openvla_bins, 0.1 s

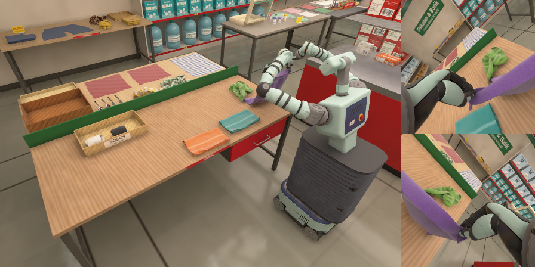R 646 -481 1774, 0 77 64, -58 -52 62, 0, tips 13 31 106, 19 43 106, 4 42 106. L 465 -398 1674, 0 77 64, 74 44 -52, 0, tips 14 -41 101, 19 -43 104, 5 -46 104. Base. Camera 1814, 0 -77 -64

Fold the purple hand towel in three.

128 118 120 128 128 128 0 128 128 128 128 128 128 128 128 128 128 118 121 128 128 128 0 128 128 128 128 128 128 128 128 128 128 128 128
